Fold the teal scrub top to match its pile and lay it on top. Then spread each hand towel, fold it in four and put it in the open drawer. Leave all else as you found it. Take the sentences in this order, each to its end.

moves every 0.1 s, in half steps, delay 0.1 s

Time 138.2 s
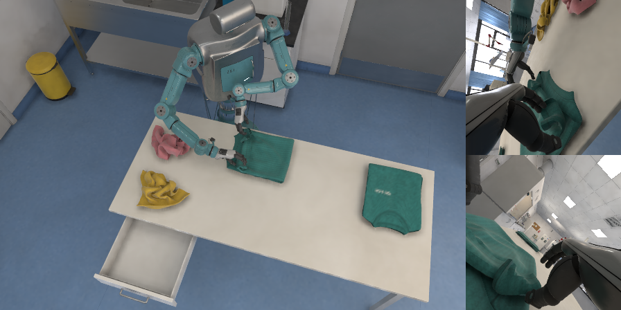C559 R495947511556581483578441477060t515509625i521584625m504584625e395903564 L504947567538592489527501596061t515491624i521416625m504416625e565896612

R517464494507498523500 L523470493502488518500
R521464493507500523500 L529470491502488518500
R521466493509500522500 L533472490502488518500
R523472493509500522500 L535476490500488518500
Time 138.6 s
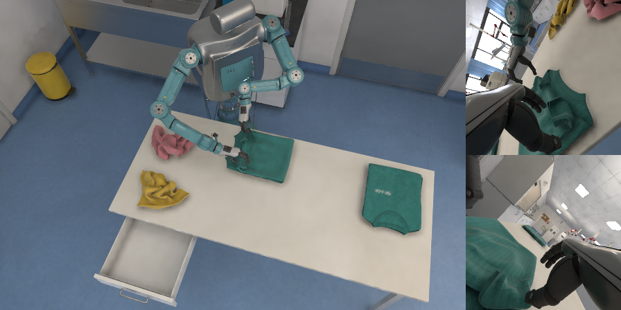C559 R498941510544589487585454475060t515509625i521584625m504584625e396889554 L507941566527596492520502598061t515491624i521416625m504416625e570895614

R525482492507500523500 L536484488500488516500
R529490491507500521500 L536492488501482514500
R529494491506500519500 L537498490501472512500
R531498491504500518500 L537500490500468510500e511504512
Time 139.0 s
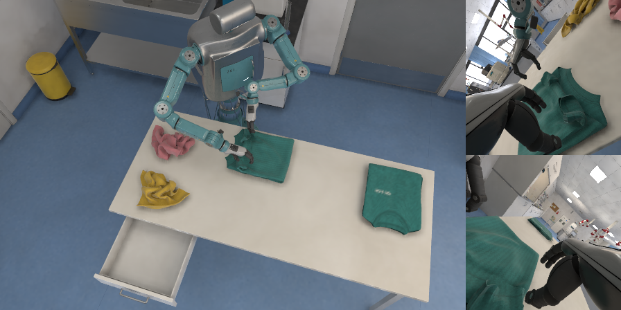C559 R503937508527596492592472473060t515509625i521584625m504584625e405883547 L515938564515599496507503600061t515491624i521416625m504416625e578895619

R533500490504500516500 L540500487500466508500
R537500491506500515500 L544500486500466508500
R539502489506500517500 L546502487500466510500
R542504488504500518500 L550504486500468510500
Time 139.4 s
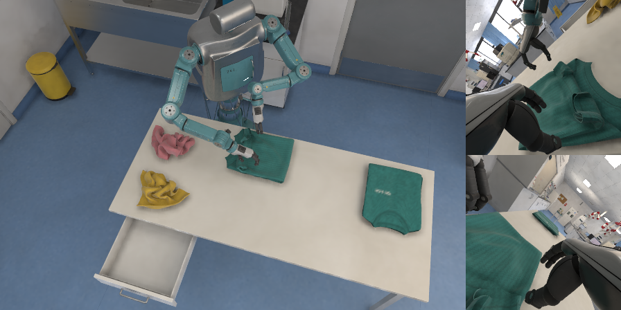C559 R510937506516599496595484472060t515509625i521584625m504584625e417882543 L524938561509600499482503598061t515491624i521416625m504416625e580896622

R544506488504502516500 L550504486500468508500
R546508485504502516500 L554504484500466508500
R546510485504500516500 L554504484498468509500
R531508491503500512500 L537504490499478506500
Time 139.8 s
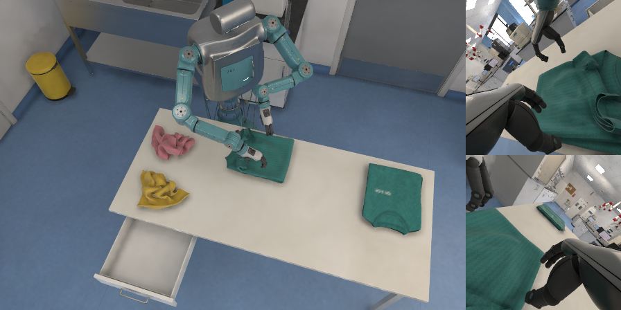C559 R517938504505600499596495471060t515509625i521584625m504584625e428882541 L533938559503600500461501592061t515491624i521416625m504416625e582897624

R514502497 L516502496
hold
hold
L500500500
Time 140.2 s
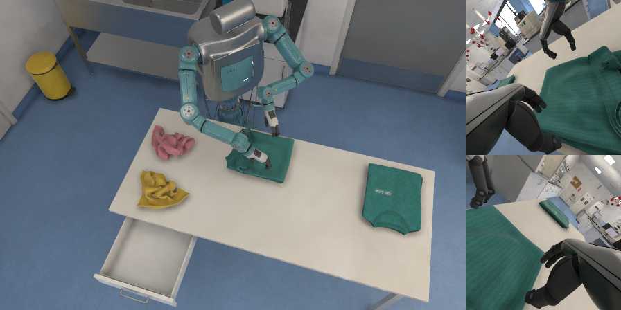C559 R521939503500600500596500471060t515509625i521584625m504584625e435881541 L538939557500600500452500588061t515491624i521416625m504416625e582898626

B502502500
B510509500
B521519499
B531529499
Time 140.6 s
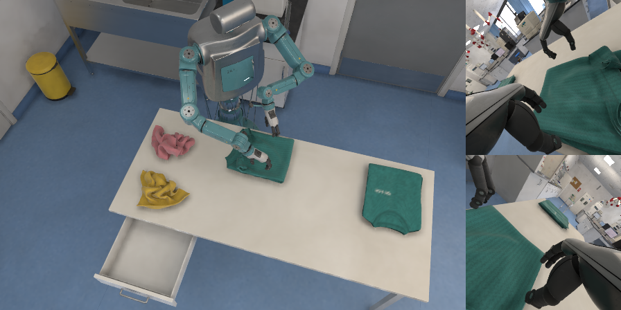C559 R523939502500600500596500471060t515509625i521584625m504584625e437881540 L539939557500600500453500588061t515491624i521416625m504416625e585898625

B536535499
B538536499
B535533499
B527526499
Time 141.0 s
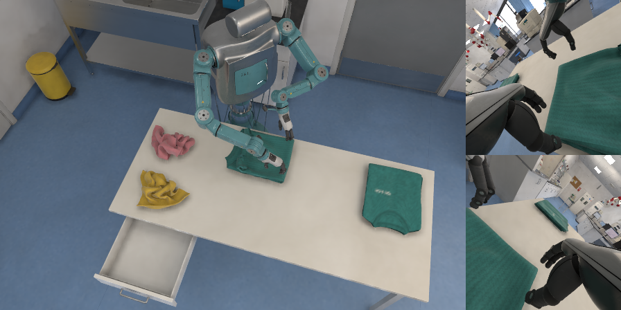C559 R545939495500600500596500470060t515509625i521584625m504584625e461881533 L561939549500600500453500588061t515491624i521416625m504416625e609898617

B516515500
hold
hold
hold
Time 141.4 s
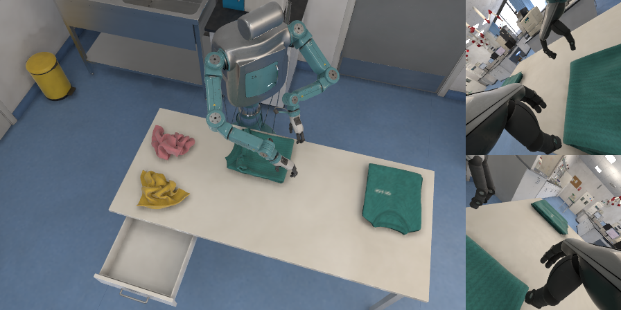C559 R553939492500600500596500470060t515509625i521584625m504584625e467881531 L569939546500600500453500588061t515491624i521416625m504416625e614898615

hold
hold
hold
hold
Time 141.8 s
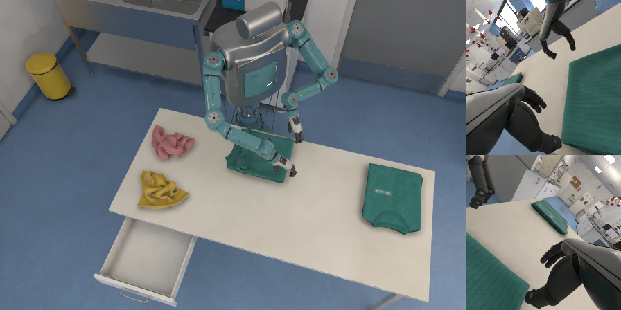C559 R552939492500600500596500470060t515509625i521584625m504584625e466881531 L569939547500600500453500588061t515491624i521416625m504416625e614898615

R502504501501500504500t500504500i500495500m500495500 L502504500502488501500t500494500i500505500m500504500
R504508501501500506500 L504508499505474505500i500503500m500502500
R504510501502500508500t500504500 L502510500506468507500t501483498i500510499m500505499
R502512501502500508500m500499500 L502512501505468505500t500499500i500501500m500501500
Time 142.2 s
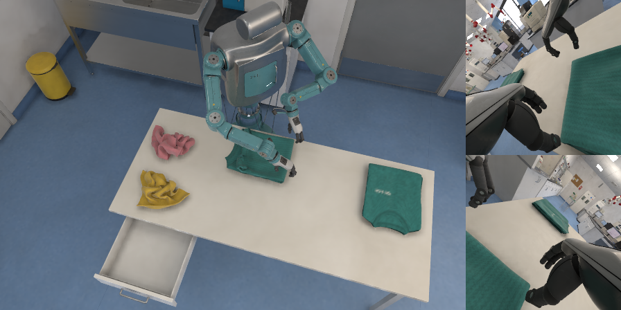C559 R553940492498600501595502470054t515511625i521581625m504581626e468881531 L569940547498600502446498584054t515487624i521419625m504418625e612899614

R503514503502500508500t500508499i500495500m500497499 L504516501505468505500t501491499i500507500m500505500
R503518503502498508500t500500499i500499500m500499500 L502518501505468505500t500506501i500498501m500501501
R502518501504498507500t500499500i500501500m500501500 L502518500505468505500i500498500
R502520501504500507500t500498500 L502520500505468505500
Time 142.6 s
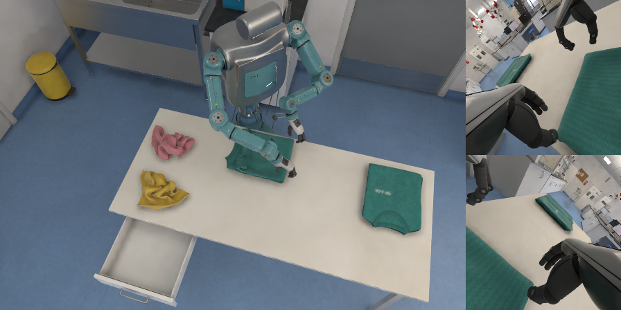C559 R553943493492600502595508471046t515517624i521577625m504578625e472881531 L570943547493600505428492569042t516480624i521424625m504422625e607902613

R504520501502500508500m500501500 L502522500506468507500
R502522501502500508500 L502522501506468507500e480508494
R502524500502500508500 L502522501505468505500e482506492
R502526500502500508500 L502524500505470503500e486500491
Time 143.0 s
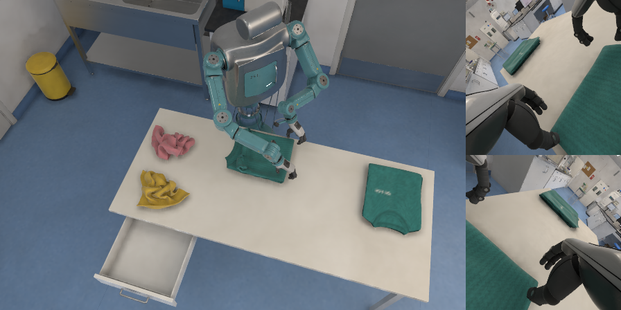C559 R553947493487599504595514471050t515515624i521579625m504580625e476882533 L570947547487599507414485549049t515485625i521421625m504421626e602905611

R502530500 L500530498503482503500e494496493
R500532500 L500532498e500498500
R500534500 L502532500
R500530500 L500530502
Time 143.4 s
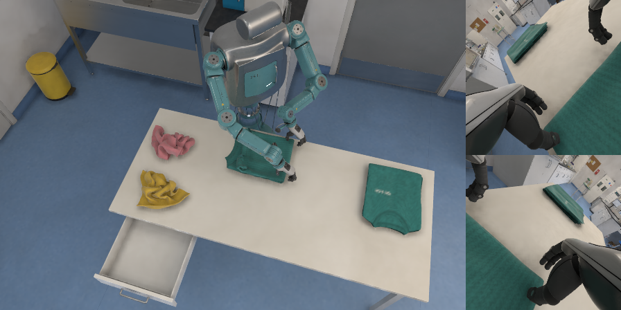C559 R553953493483598505594518472050t515515624i521579625m504580625e481884534 L570953547484598507409482537050t515485625i521421625m504421626e600905610

R500522500 L500524502
R500516500 L500516500
R500510500 L500510498
R500506500 L500506500
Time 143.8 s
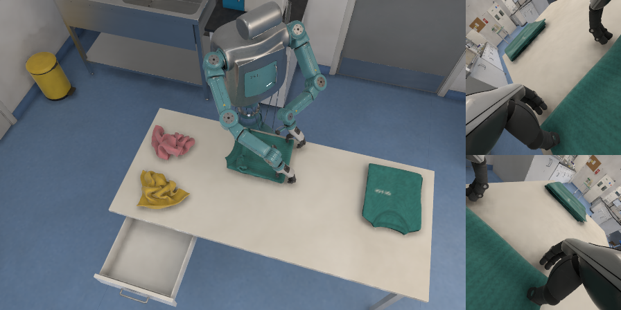C559 R553959493483598505594517472050t515515624i521579625m504580625e483887536 L570958547484598507409482537050t515485625i521421625m504421626e599906611

hold
hold
hold
R498500500t500505500i500495500m500495500 L498502500t500495500i500505500m500506500
R496500501500500498500 L496500501500500498500
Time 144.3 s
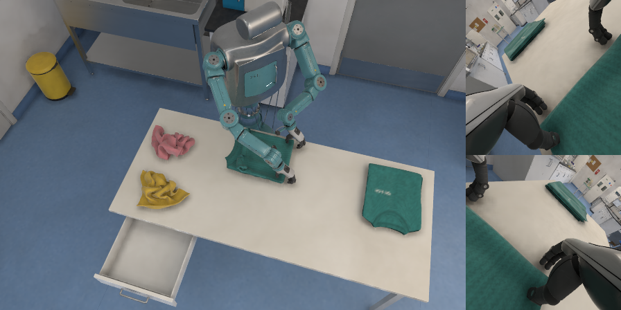C559 R553959493483598505594517472048t515515624i521578625m504579625e483887536 L570959547484598507409482537048t515485625i521422625m504422626e599907611

R494500501t500505500i500495500m500495500 L494500501t500494500i500505500m500506500
R494500501500500498500t500504500i500495500m500495500 L494500501499500496500t500495500i500504500m500506500
R496500501500500498500t500504500i500496500m500495500 L494500501t500495500i500504500m500506500
R496500501500500498500i500496500m500495500 L494500501t500495500i500504501m500506500
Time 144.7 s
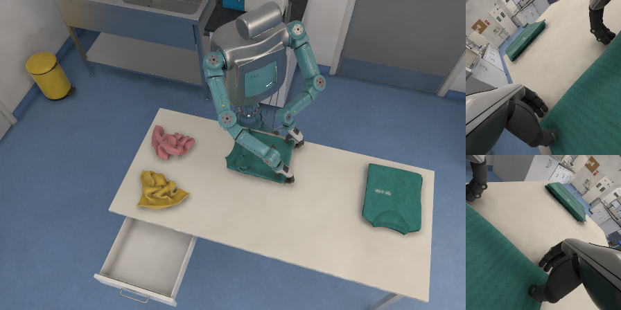C559 R552959493485599505595516471036t515521624i521572625m504572625e480887536 L569959547486599506408485537035t515479625i521428625m504431626e598907611

R496500501500500498500t500504500i500496500m500495500 L494500501498500499500t500495499i500504500m500506499
R494502501500500498500t500504500i500496500m500495500 Lt500495500i500505500m500506500
R494502501499500496500t500504500i500496500m500495500 L496500501500500498500t500495500i500506500m500505500
R494500501t500505500i500496500m500495500 L494500501500500498500i500505500m500505500
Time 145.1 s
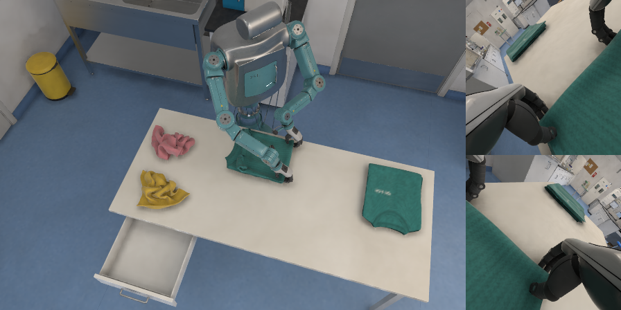C559 R552959494486599504595515471028t515524624i521568625m504566625e479888535 L568959547487599505408486537025t515475625i521433625m504437625e598907611

R495500503500500498500t500505500i500496500m500495500 L494500501t500494500i500506500m500506500
R494500501t500505500i500495500m500495500 L497502503500500498500t500494500i500506500m500506500
R494502501500500498500t500505500i500495500m500495500 L497502503t500494500i500506500m500506500
R496500501t500505500i500495500m500494500 L494502501500500498500t500493499i500507499m500507499
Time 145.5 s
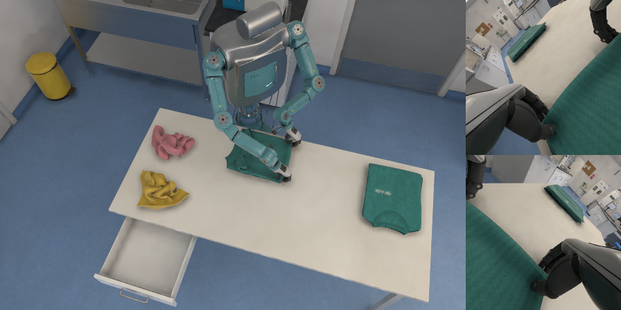C559 R550959494488599504595513471018t516528625i521562625m504560626e475888535 L567959548488599505408487537014t516470625i521440626m504443626e597907611

R496500501500500498500t500506500i500495500m500494500 L494500501499500496500t499492499i500507499m500507499
R494500501500500498500t500506500i500495500m500494500 L494500501i500507499m500507499
R494502501500500498500t499507500i500494500m500494500 L494502501500500498500t500497499i500506500m500507499
R494502501500500498500t499508499i500494500m500493499 L494502501i500506500
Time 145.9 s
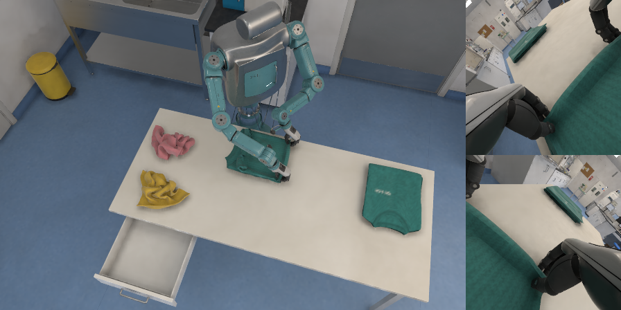C559 R549959494489599503595511471010t516531625i521558626m504555626e474888535 L566959548490599504408489537007t515468625i521444626m504448627e596907610

Rt500505499i500493499m500492499 Li500507499
Ri500491498 Lt501490498i499507498m500504498
Rt500507498i500494498m501496498 Lt502476493i498514494m501508496
Rt501521494i499489496m501493496 Lt504464485i498521489m501512493
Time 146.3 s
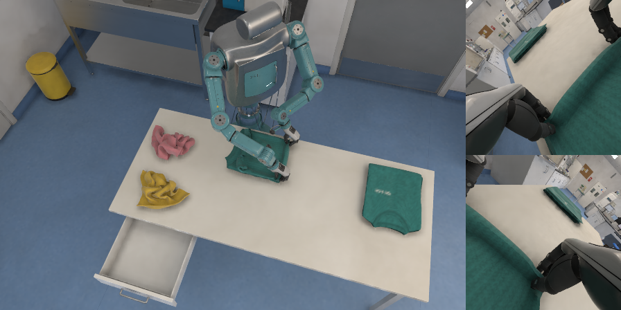C559 R549959494490599503595511471007t515530626i521553626m503550627e472889534 L565959548490599504408489537004t515468625i521449626m504450626e595908610

Rt503534487i498482492m501489494 Lt505461482i498524488m501514492
Rt504542481i498476488m501486492 Li499523488
Rt504541480
Rm503486492 Lt505461482i498523488m501515492
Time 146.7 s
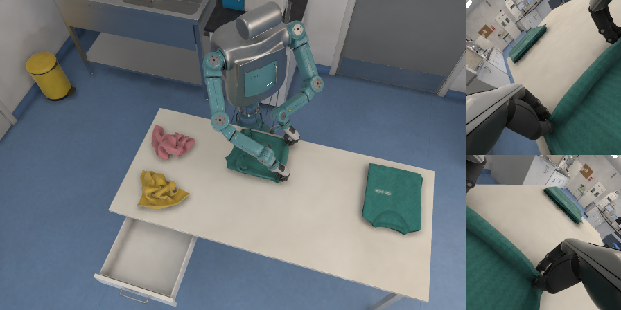C559 R549959495490599503595511471003t516533626i521552626m505550626e472889534 L565959548490599504408489537002t515467625i521450625m504450626e595908610

hold
Ri498476488 Li498524488
hold
Rt504540481
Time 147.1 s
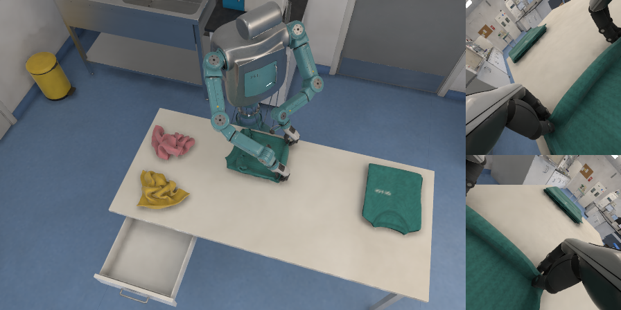C559 R549959495490599503595511471003t516533626i521552626m503550626e472889534 L565959548490599504408489537002t515467625i521450626m505450627e595908610

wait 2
Li497524487
hold
Lt505460481
hold
R500496498500500498500 L502498500499500496500
R500490498499500494500 L502490500497500495500
R500482500499500494500 L500482500497500495500
